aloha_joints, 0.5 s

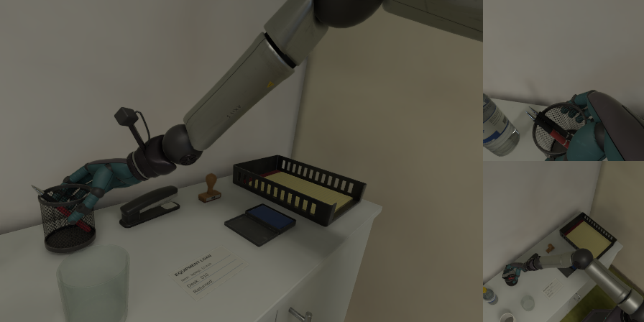R joints -5 79 13 60 100 25 -74, 730 290 78, -4 75 -66, 100 5 0, 73, tips 15 4 125, 21 90 126, 4 93 125, -13 90 122, -28 89 109. Torso joints 712. Camera 228 398 330, 63 -71 -30, -72 -69 11
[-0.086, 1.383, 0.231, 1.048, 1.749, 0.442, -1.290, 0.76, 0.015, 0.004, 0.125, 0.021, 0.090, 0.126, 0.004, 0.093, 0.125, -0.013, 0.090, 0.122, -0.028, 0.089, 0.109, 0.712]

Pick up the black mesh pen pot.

[-0.033, 1.122, 0.163, 1.237, 1.614, 0.511, -1.102, 0.60, 0.016, 0.026, 0.124, 0.021, 0.078, 0.126, 0.004, 0.086, 0.125, -0.012, 0.086, 0.122, -0.028, 0.089, 0.109, 0.711]
